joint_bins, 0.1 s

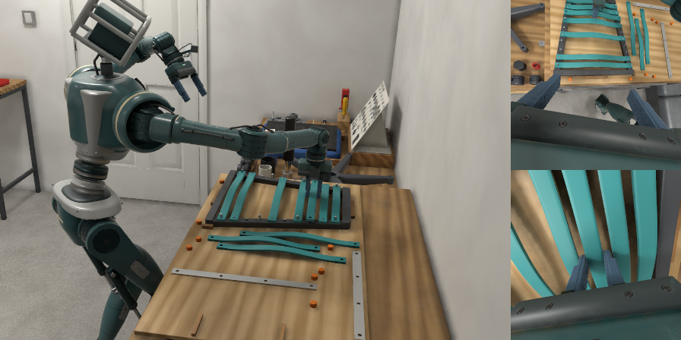R joints 80 46 -89 57 -93 82 -33, 570 -401 862, 0 0 -100, 70 -71 0, 25. L joints 109 30 -71 125 -82 72 -136, 323 -37 1160, 26 -54 -80, -86 -51 7, 110. Torso joints 379. Base. Camera -603 -1615 1641, 56 74 -38, 80 -60 3

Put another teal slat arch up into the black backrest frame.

127 128 128 127 128 127 128 0 128 128 128 128 128 128 128 255 128 128 128 128
